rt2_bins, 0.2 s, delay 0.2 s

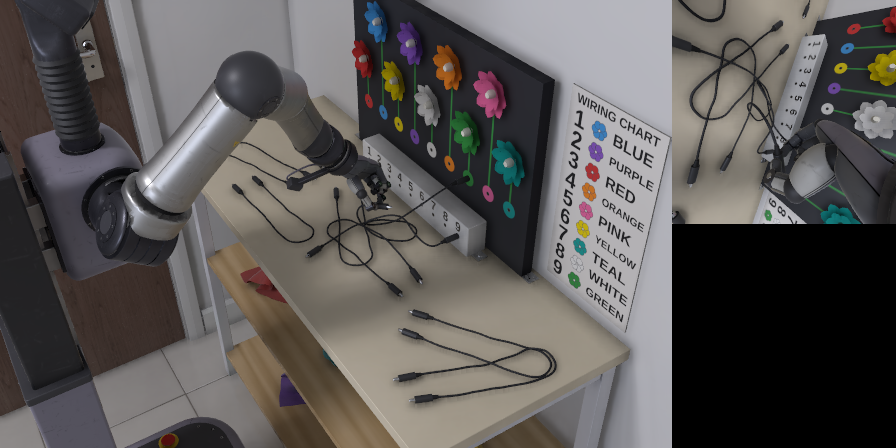R 508 -130 132, 22 -62 -75, 77 59 -26, 2, tips 17 27 91, 16 46 92, 5 37 53, -9 36 47. Base. Camera -104 -1130 1013, 36 70 -62, 87 -50 -6

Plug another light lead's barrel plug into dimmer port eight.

0 137 126 109 122 132 178 255 128 128 128 128 128 128 128 128 128 128 128 128 128 128 128
